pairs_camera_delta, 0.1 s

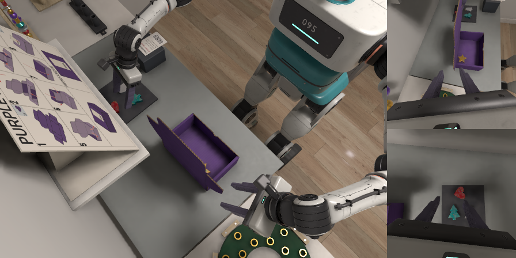R -260 -115 997, -27 57 77, -58 -74 34, 73. L 103 182 741, -45 8 89, 51 -79 34, 50. Base. Camera 1767, 0 -41 -91

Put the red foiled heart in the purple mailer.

R: position x=-37 y=-10 z=+10 rotation rx=+0.1 ry=-0.2 rz=+1.2 | L: position x=+0 y=+0 z=+0 | base forward=+0 left=+0 turn_left=+0.0
